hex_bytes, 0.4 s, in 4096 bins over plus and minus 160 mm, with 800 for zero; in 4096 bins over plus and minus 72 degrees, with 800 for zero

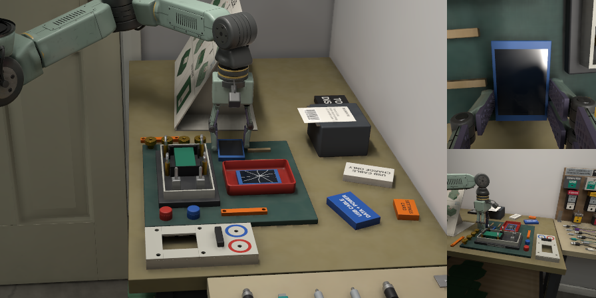R 33 734 1433, -1 100 0, -100 -1 -4, 55. Camera 767, 1 47 88, 100 -2 0

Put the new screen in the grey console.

7418057F37FF7FC7FE964
